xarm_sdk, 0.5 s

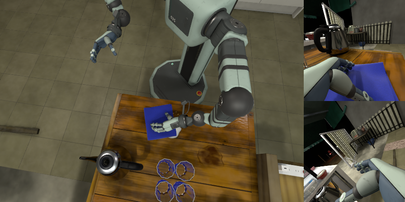R 495 -44 987, 45 89 -10, 87 -46 -15, 81, tips 13 -10 103, 18 89 104, 3 90 105, -11 90 102. L 428 263 741, 18 -69 -70, -98 -10 -15, 81, tips 13 10 104, 18 -89 104, 3 -90 105, -11 -91 102. Camera 572 418 1548, -20 -30 -93, -81 59 -2
right.set_servo_cartesian([495.5, -43.5, 986.7, -123.7, -79.9, 6.1])
right.set_gripper_position(850)
right.move_thumb(12.5, -10.3, 103.3)
right.move_index(17.8, 89.0, 104.3)
right.move_middle(3.3, 89.6, 105.3)
right.move_ring(-10.6, 89.9, 102.2)
left.set_servo_cartesian([428.0, 263.3, 740.6, -167.9, -44.0, -92.5])
left.set_gripper_position(850)
left.move_thumb(13.0, 9.7, 103.5)
left.move_index(17.7, -89.1, 104.2)
left.move_middle(3.3, -89.5, 105.2)
left.move_ring(-10.8, -91.1, 102.0)

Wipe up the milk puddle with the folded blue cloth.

right.set_servo_cartesian([495.0, -43.0, 986.7, -123.8, -80.0, 6.2])
left.set_servo_cartesian([373.9, 317.7, 739.0, -168.8, -44.2, -84.9])
left.move_thumb(8.8, 12.9, 102.5)
left.move_index(17.8, -89.0, 104.3)
left.move_middle(3.3, -89.5, 105.3)
left.move_ring(-11.8, -87.7, 103.1)
